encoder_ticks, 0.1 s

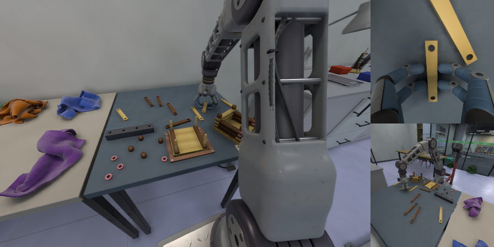R joints 16 28 96 0 56 -71, 868 -157 -3, 0 0 -100, 57 82 0, 23, tips 19 -21 130, 18 18 130, -18 18 130, -18 -19 130. Torso joints 192. Base. Head -20 39. Camera 330 161 376, 73 -27 -63, -34 -94 0
2231,2372,3138,2051,2682,1236,23,19,-21,130,18,18,130,-18,18,130,-18,-19,130,192,0,0,2048,1820,2491

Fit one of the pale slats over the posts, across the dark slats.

2231,2373,3139,2051,2681,1236,16,19,-18,130,18,13,130,-18,13,130,-18,-15,130,192,0,0,2048,1820,2491
